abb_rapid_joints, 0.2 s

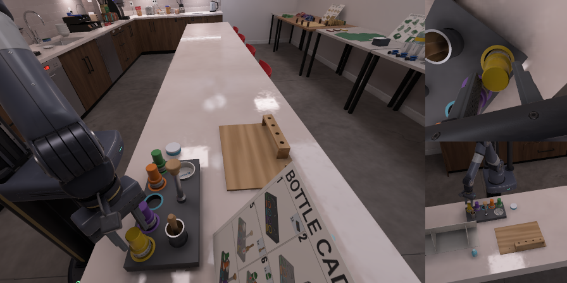R joints 46 28 104 2 38 -10, 350 -292 104, 13 -10 -99, -62 -79 0, 42. Torso joints 565. Base. Camera 527 -490 508, 2 77 -63, 100 -6 -4
MoveAbsJ [45.9,28.4,104.2,2.3,37.8,-9.5], vmax, fine, tool0;
g_MoveTo 41.6;
Set_torso [564.6];
Set_base [0.0,0.0,0.0];

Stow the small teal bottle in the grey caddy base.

MoveAbsJ [43.5,25.0,102.6,1.1,42.1,-5.6], vmax, fine, tool0;
g_MoveTo 44.6;
Set_base [0.0,0.1,0.0];
